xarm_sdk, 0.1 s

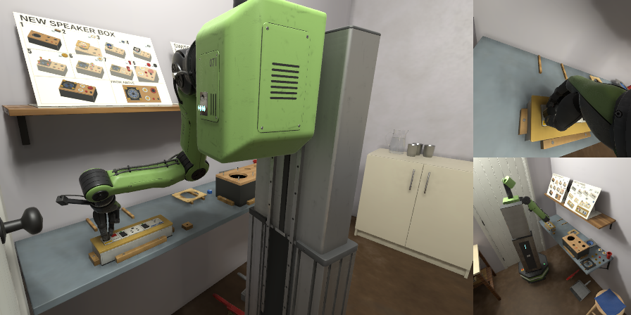R 290 -404 835, 2 5 -100, -28 -96 -5, 14, tips 14 32 124, 23 62 125, 5 59 124, -10 42 56. Base. Camera 311 381 1271, -52 -82 -25, -85 53 3
arm.set_servo_cartesian([290.0, -403.8, 835.4, -177.2, -0.2, -16.3])
arm.set_gripper_position(121)
arm.move_thumb(14.2, 31.9, 123.9)
arm.move_index(23.3, 61.9, 125.2)
arm.move_middle(5.5, 59.1, 124.4)
arm.move_ring(-9.9, 42.4, 55.9)
base.move(0.0, 0.0, 0.0)

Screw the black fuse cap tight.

arm.set_servo_cartesian([290.3, -403.7, 835.0, -177.0, -0.2, -16.2])
arm.set_gripper_position(147)
arm.move_thumb(14.2, 30.3, 123.9)
arm.move_index(23.3, 64.4, 125.1)
arm.move_middle(5.5, 61.7, 124.3)
arm.move_ring(-9.9, 42.5, 55.9)
